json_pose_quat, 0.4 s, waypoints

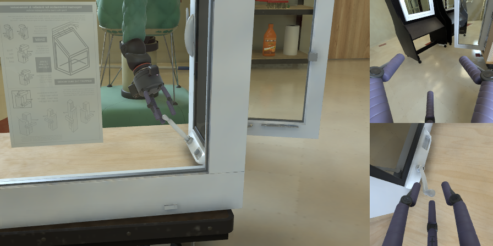R 40 -764 346, 33 -61 -72, -75 -64 19, 46. L 441 36 633, 39 -92 -7, -87 -39 29, 102. Camera -79 -2047 772, 13 93 -33, 99 -14 1
{"right": {"position": [0.040, -0.764, 0.346], "rotation": [0.234, 0.857, -0.355, 0.292], "gripper": 0.046}, "left": {"position": [0.441, 0.036, 0.633], "rotation": [0.456, 0.664, -0.309, 0.506], "gripper": 0.102}}

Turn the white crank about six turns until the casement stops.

{"right": {"position": [0.017, -0.722, 0.396]}, "left": {"position": [0.440, 0.036, 0.633], "rotation": [0.456, 0.663, -0.309, 0.506]}}
